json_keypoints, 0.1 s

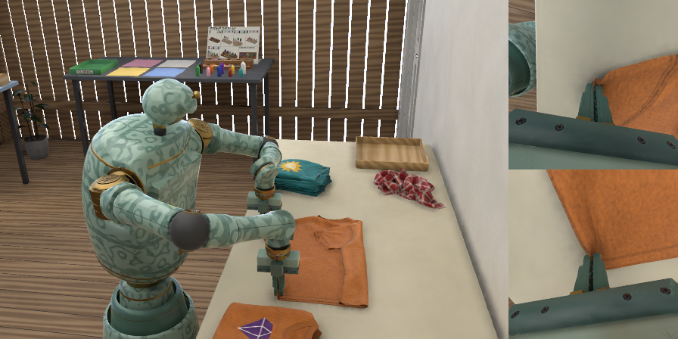R 521 -118 15, 1 0 -100, 98 20 1, 3. L 364 206 15, -1 0 -100, 98 19 -1, 2. Base. Camera 915 -1287 919, -33 85 -40, 93 35 -3
{"right": {"points": [520.4, -118.5, 134.7, 509.9, -120.4, 14.6, 532.1, -115.9, 14.7]}, "left": {"points": [365.1, 205.5, 135.3, 374.9, 208.2, 15.2, 353.2, 204.0, 15.4]}, "base": [0.0, 0.0, 0.000]}

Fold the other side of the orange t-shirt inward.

{"right": {"points": [524.1, -117.6, 139.1, 514.8, -119.2, 19.0, 534.4, -115.2, 19.1]}, "left": {"points": [371.0, 206.3, 147.8, 379.5, 208.9, 27.7, 359.8, 205.1, 27.9]}, "base": [-0.1, 0.0, 0.000]}
